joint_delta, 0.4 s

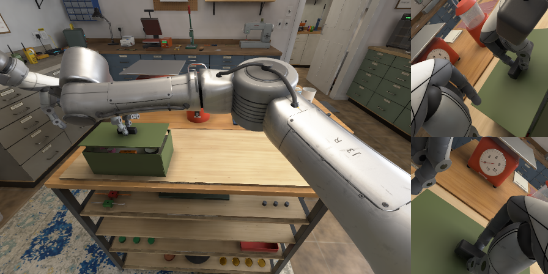R joints 108 4 -76 79 67 -90 98, 592 280 995, 0 0 -100, 100 1 0, 2, tips 16 37 134, 18 62 135, 7 48 68, -11 46 60. L joints 47 96 -24 119 101 -67 13, 560 407 1045, 0 0 -100, -88 48 0, 32, tips 13 -18 134, 16 -84 135, 7 -47 80, -11 -43 72. Torso joints 582. Base. Head 3 36. Camera 143 8 1302, 81 3 -59, 5 -100 0

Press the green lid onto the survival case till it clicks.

R493502510502507499514498t504531486i506469484m500500500r500499501 L500500500500500500500499t500500500m500500500r500500500 B500500500
